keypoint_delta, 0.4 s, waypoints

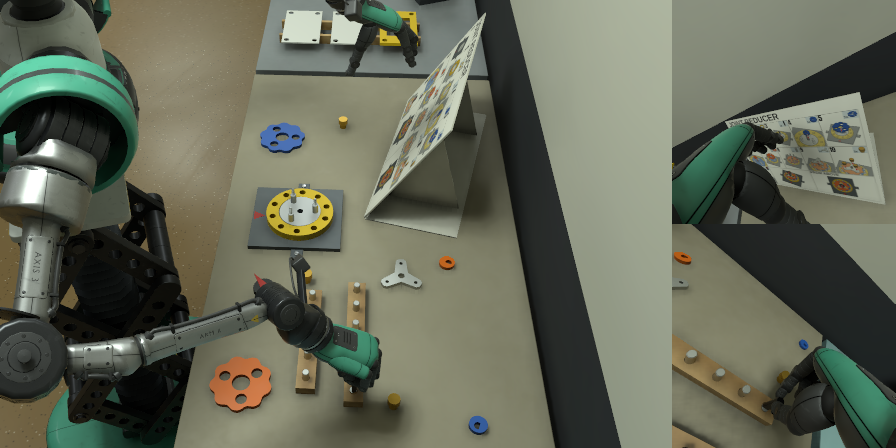R 31 988 624, 3 100 -1, 100 -3 -4, 0, tips 15 36 124, 16 55 125, 6 43 72, -10 40 64, -21 39 57. L 83 738 1125, 0 100 0, -95 0 -30, 96, tips 15 12 123, 21 -106 124, 4 -106 125, -13 -107 122, -28 -104 102. Base. Camera 1051, 0 72 70, 100 0 0

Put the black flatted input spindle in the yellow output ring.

R500482500501499501501499501t501511497i502490496m500500495r500500495l501501497 L500500500 B500500501
